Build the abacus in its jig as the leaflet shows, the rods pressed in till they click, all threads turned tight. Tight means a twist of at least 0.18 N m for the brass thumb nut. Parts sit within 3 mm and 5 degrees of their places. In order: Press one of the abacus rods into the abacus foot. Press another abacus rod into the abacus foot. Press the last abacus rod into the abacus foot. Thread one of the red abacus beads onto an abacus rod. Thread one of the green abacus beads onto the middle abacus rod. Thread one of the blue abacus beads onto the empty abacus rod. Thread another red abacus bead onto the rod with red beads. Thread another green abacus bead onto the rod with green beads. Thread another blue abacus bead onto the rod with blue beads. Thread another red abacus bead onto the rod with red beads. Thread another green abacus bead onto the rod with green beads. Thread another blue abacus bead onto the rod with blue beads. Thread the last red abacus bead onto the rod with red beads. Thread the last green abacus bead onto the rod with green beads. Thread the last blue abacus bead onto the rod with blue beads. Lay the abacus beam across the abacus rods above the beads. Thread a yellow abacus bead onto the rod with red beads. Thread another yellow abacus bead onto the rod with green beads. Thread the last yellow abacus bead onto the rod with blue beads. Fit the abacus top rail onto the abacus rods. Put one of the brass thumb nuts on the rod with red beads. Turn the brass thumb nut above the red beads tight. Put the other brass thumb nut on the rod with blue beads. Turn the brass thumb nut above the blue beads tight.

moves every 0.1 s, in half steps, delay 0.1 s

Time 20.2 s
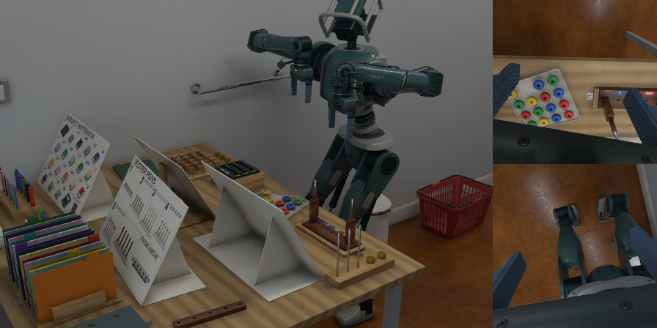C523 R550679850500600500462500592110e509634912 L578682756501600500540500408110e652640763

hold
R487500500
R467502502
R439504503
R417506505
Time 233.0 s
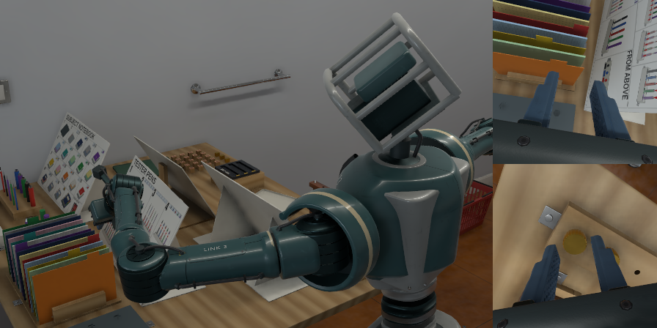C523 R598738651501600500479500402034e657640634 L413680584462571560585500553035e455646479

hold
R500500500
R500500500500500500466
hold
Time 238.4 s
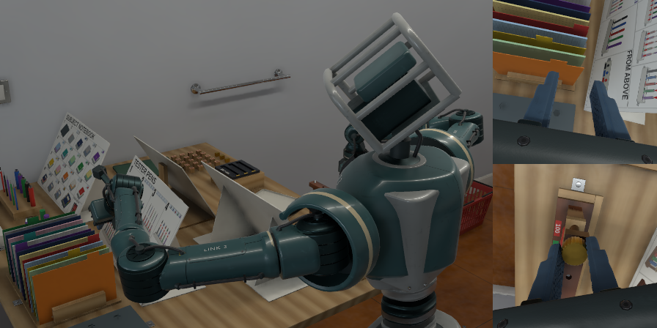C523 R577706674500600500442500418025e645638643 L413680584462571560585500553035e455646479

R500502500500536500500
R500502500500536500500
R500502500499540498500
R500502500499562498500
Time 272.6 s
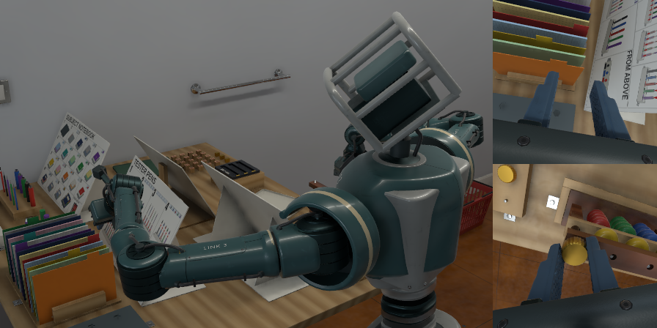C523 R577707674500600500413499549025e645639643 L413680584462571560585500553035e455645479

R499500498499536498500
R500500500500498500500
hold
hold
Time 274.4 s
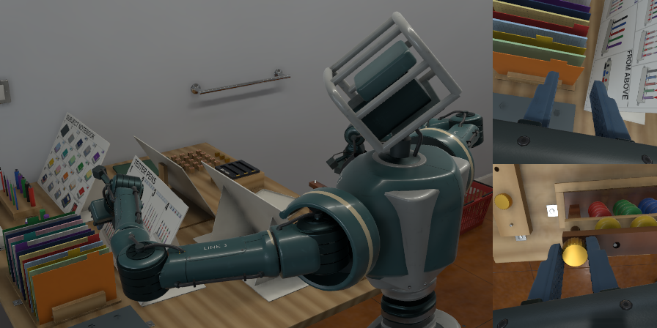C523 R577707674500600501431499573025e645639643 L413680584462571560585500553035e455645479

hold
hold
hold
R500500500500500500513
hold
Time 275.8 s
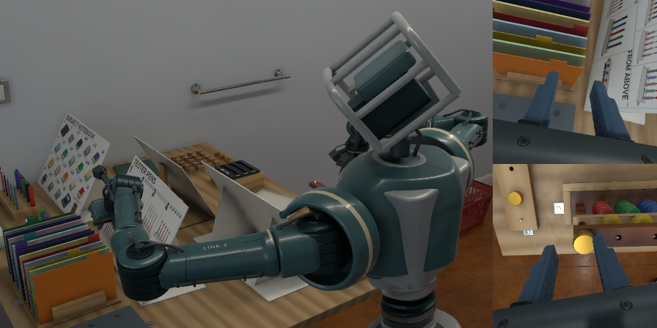C523 R579698668499600501425499566038e650638640 L413680584462571560585500553035e455645479

R521550430497466499500
R521566435497464499500
R523578445498464501500
R521586454500466500500
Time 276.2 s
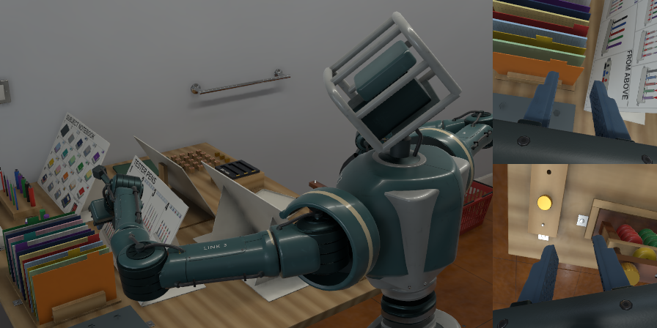C523 R582707656500600500413500549038e654638637 L413680584462571560585500553035e455645479

R522588460500468500500
R519584465500470500500
R518568472498476501500
R512548481500484500500
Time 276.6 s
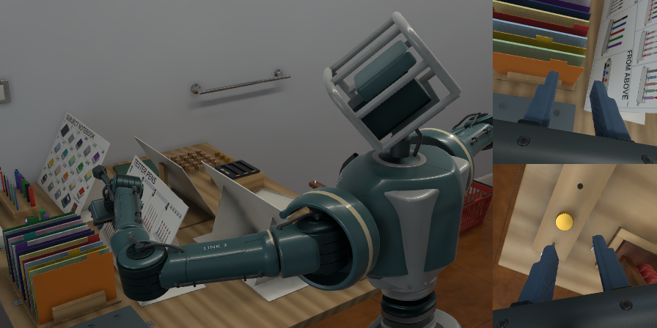C523 R587727646500600500403500525038e654639637 L413680584462571560585500553035e455645479

R505526490500492500500
hold
hold
R501498502
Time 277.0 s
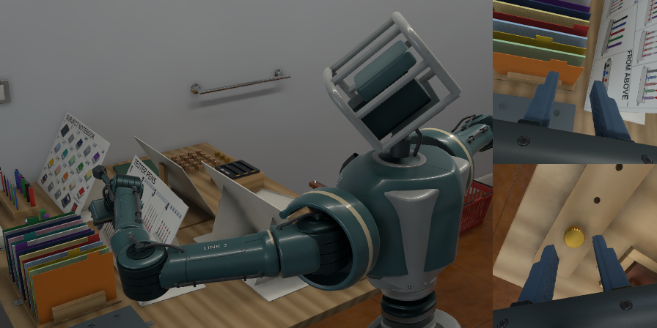C523 R588732644500600500402500519038e653639638 L413680584462571560585500553035e455645479

hold
R501504502500500500497
R501522502
R503542503
R503548503
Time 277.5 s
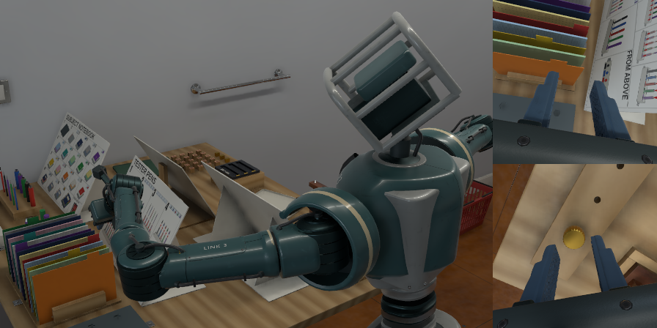C523 R588734645500600500402500519035e653640638 L413680584462571560585500553035e455645479

R500542500
R499524498
R500508500
hold
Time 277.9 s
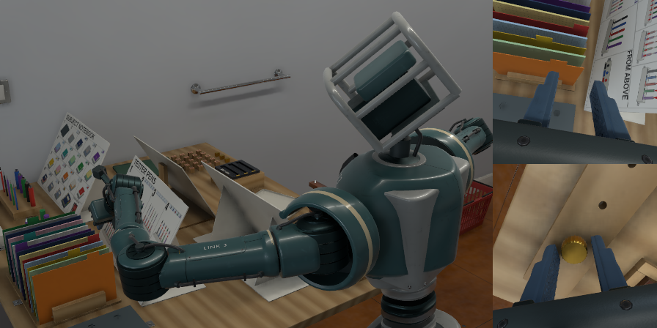C523 R589741645500600500402500519035e649643640 L413680584462571560585500553035e455645479

R500500500500500500465
hold
hold
hold
hold
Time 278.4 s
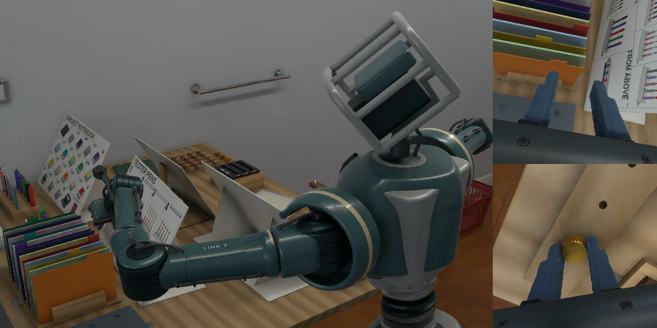C523 R589741645500600500402500519025e649643640 L413680584462571560585500553035e455645479

hold
R500476500
R495452504
R478432515500490500500
R456422527500480500500
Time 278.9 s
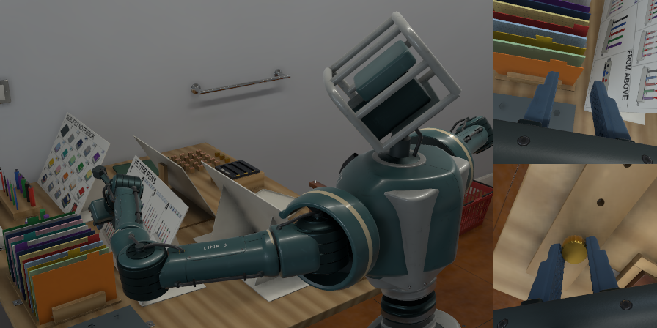C523 R588735646500600500402500519025e651640639 L413680584462571560585500553035e455645479

R442422538500472500500
R434426546500470500500
R429430551500466500500e454502532
R431434557500466500500
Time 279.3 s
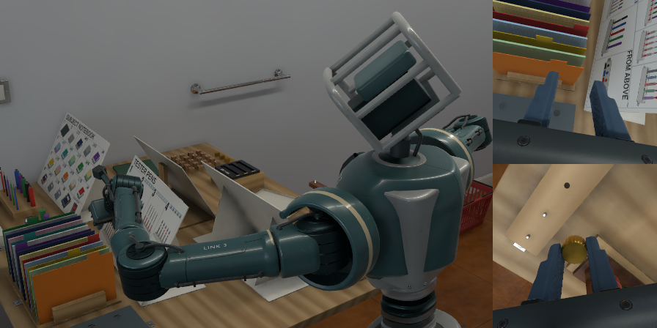C523 R576719654500600500400500499025e645641643 L413680584462571560585500553035e455645479

R438438569500466500500
R445444577500466500500
R453452587501464502500
R460462594501464502500
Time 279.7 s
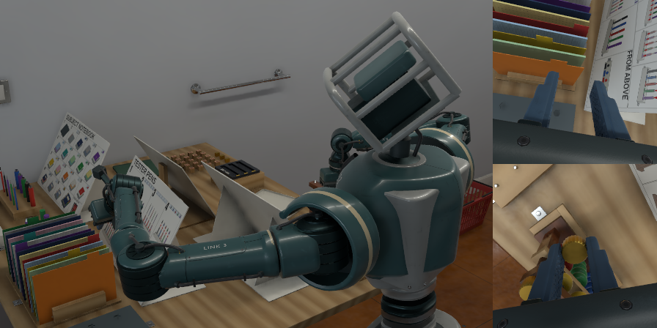C523 R564708666500600500403500477025e636641648 L413680584462571560585500553035e455645479

R467472603501464502500
R477482606502464499500
R485492610502464499500
R491500603503466501500
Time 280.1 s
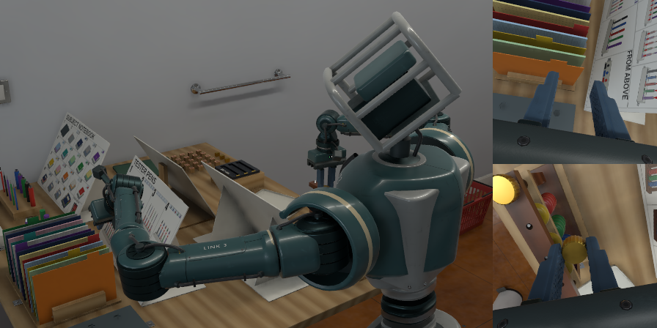C523 R558701687500600499412499453025e624641652 L413680584462571560585500553035e455645479

R494502589503472501500
R497502567503480501500
R498502537502488499500
R501502515502496499500
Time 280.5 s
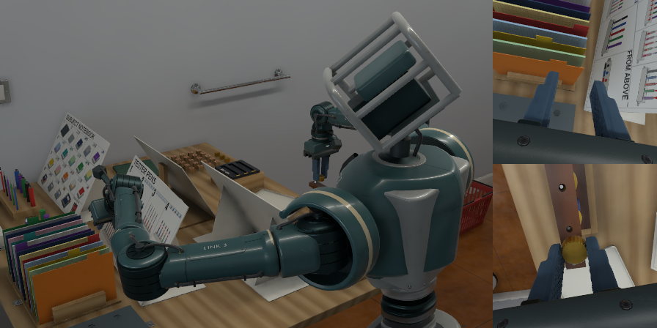C523 R556701705500600499423499436025e611642654 L413680584462571560585500553035e455645479

hold
hold
hold
hold
